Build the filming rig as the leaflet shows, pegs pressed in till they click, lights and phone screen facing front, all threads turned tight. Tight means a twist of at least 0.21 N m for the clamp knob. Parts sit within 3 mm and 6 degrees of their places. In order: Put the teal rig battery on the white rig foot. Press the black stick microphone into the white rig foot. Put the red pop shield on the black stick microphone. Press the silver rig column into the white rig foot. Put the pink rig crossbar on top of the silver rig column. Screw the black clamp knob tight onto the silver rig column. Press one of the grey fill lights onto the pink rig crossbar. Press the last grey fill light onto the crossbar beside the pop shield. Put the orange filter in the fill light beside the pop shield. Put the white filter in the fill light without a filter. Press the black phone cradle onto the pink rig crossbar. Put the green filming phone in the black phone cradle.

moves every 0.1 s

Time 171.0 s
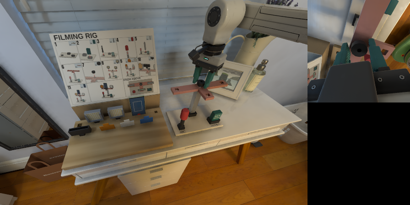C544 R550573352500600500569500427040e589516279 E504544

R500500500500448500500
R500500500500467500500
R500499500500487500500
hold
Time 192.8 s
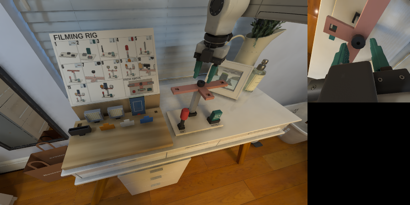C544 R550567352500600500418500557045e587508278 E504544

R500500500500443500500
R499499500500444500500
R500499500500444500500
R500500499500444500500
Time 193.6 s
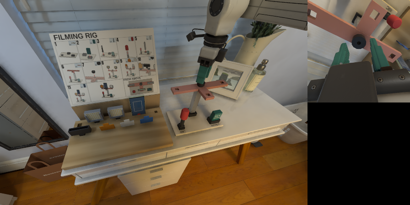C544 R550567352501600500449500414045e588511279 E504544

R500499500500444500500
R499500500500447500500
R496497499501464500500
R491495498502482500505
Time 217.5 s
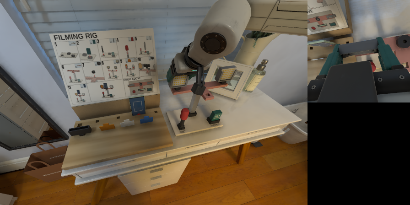C544 R524561347487580558598500521070e601508269 E504544

R500514501
hold
R500510501
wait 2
R500504500
R500498500
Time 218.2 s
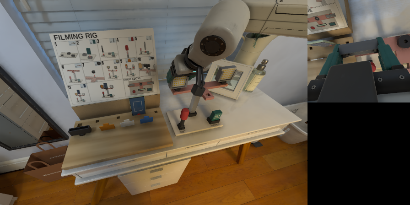C544 R524562347487580558598500521070e601508269 E504544

R500496500
hold
hold
R499497499500500500500
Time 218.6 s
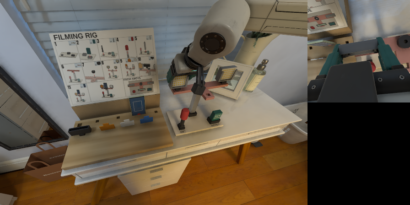C544 R524562347488581558598500521070e601508269 E504544

R500499499
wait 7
R500499500500500500514
hold
hold
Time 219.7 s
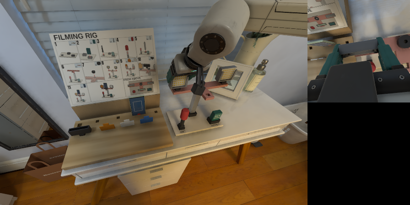C544 R524562347488581558598500521070e601508270 E504544

hold
hold
hold
hold
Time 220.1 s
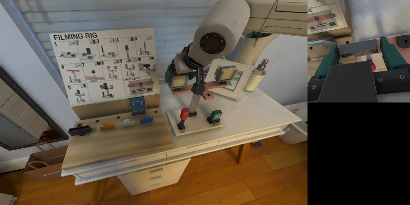C544 R524562347488581558598500521084e601508270 E504544

R501493496
R502481490
R503474487
R502475488
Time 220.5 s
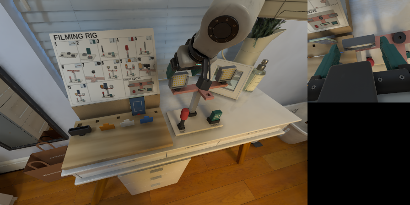C544 R525555344488581558598500521084e603504267 E504544

R501483492
R501492496
hold
R500500500
R499500500500500500497
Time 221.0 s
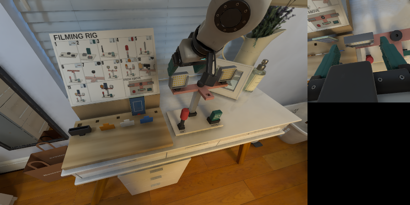C544 R525551342488581558598500521084e603501265 E504544

R496500497
R492501492500500500489
R482507486
R472516481500500500483
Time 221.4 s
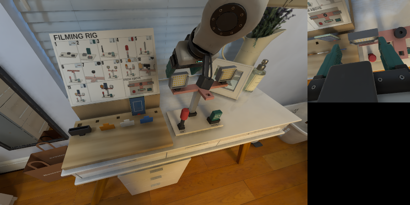C544 R522552339488581558598500521073e602500266 E504544

R464522478
R461525477500500500492
R459526477
R458526478500500500494
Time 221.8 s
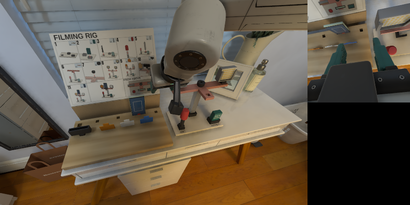C544 R506563330488581558598500521056e591501274 E504544

R456526481
R456527484499500500495
R455528487
R454527490500500500497e455519519
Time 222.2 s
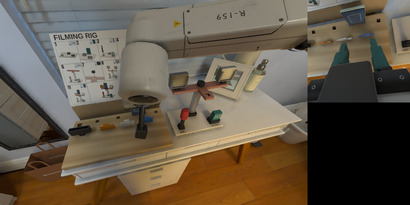C544 R489573324488581557598500521045e574506283 E504544

R453527494e453522517
R454527497e453524514
R453527499e453522510
R454527501500500500496
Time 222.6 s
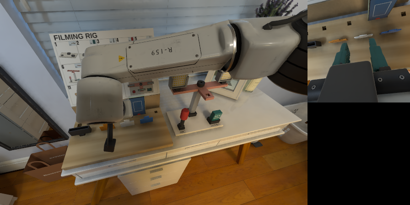C544 R467586322488581557598500521042e554516290 E504544

R457525502
R461523502
R470520503
R482515505
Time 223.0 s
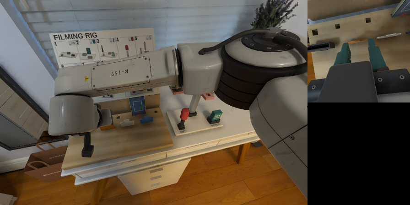C544 R451596323488581557598499521038e537523290 E504544

R493509505
hold
R500500500
hold
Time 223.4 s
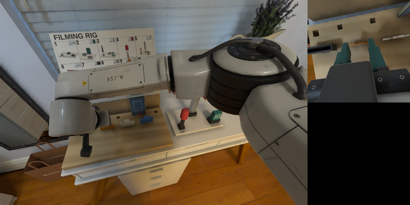C544 R449598324488581557598500521038e535525290 E504544

hold
hold
R499508505
R498516510500499500500
R497519511
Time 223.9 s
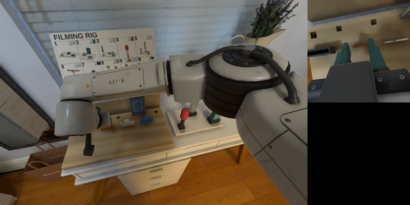C544 R448603327487581557598500522038e534527290 E504544

R498515510
R499509506
hold
hold
R500500500500500500462
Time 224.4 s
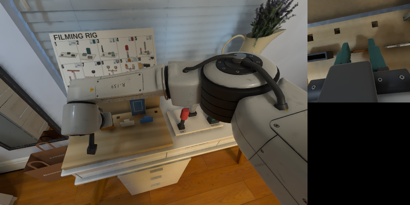C544 R448606329487581557598500522038e533530290 E504544

hold
hold
hold
hold
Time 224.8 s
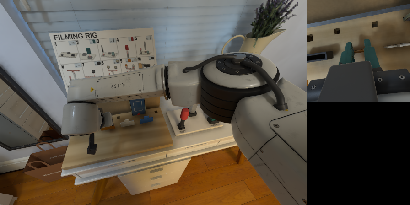C544 R448606329487581557598500522024e533530290 E504544

hold
hold
hold
R500495499
R500491499
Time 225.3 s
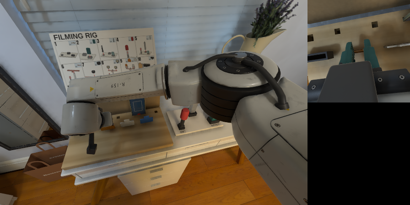C544 R448605329487581557598500522023e533530290 E504544

R500485499
R500480499
R500473499
R502469500
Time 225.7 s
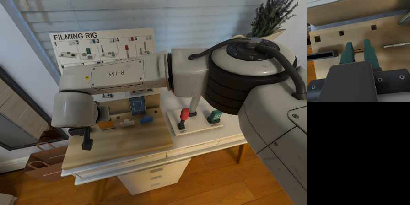C544 R448596329487581557598500522023e534525290 E504544

R511467502
R522467503e524483501
R532467505
R539467506
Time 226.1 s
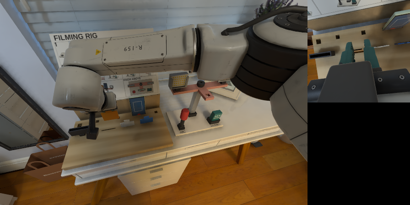C544 R461582332486581557597500523023e547517293 E504544

R544468506
R545469506
R545470506
R546471506
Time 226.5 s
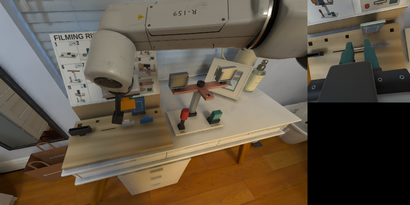C544 R480569335486581557597500523023e566508290 E504544

R546471506
R546471506
R546472506499500500500
R546472507e540492480
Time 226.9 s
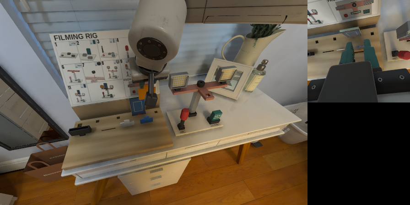C544 R497558337486581557597500523023e584501283 E504544

R545473507e537494479
R544473507e534493478
R543474507e530494479
R541475508
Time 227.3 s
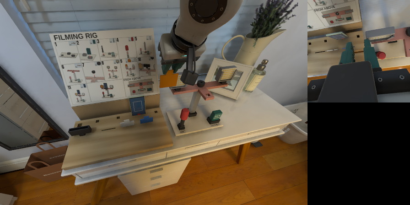C544 R515546338487581557598500522023e596499270 E504544

R536479509
R529483510
R516493511500500499500
R505500512
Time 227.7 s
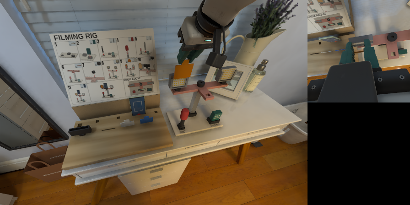C544 R528540344487582556597500523023e606498268 E504544

R500502509
hold
R500500500
hold
R499500500
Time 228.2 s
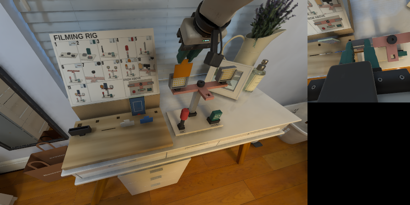C544 R525541344488582557598499522023e602499266 E504544

R498500504
R498501509499500500500
R498504508
R498505505
